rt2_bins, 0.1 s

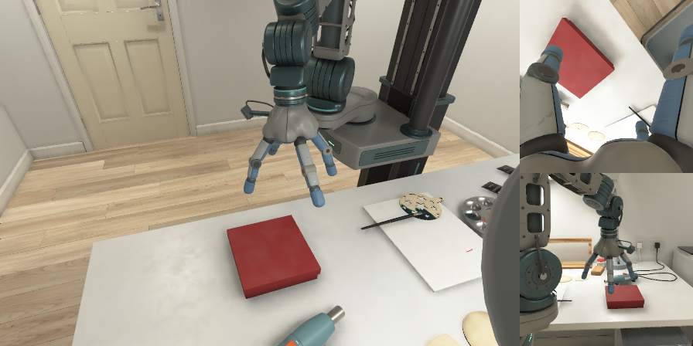R 403 327 910, -1 18 -98, -100 -1 1, 160, tips 0 -94 157, 124 0 138, 0 94 157, -124 0 139. Camera 604 783 1287, -22 -77 -59, -96 28 -1

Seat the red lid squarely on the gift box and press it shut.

0 127 127 128 128 128 128 0 128 128 128 128 128 128 128 128 128 128 128 128
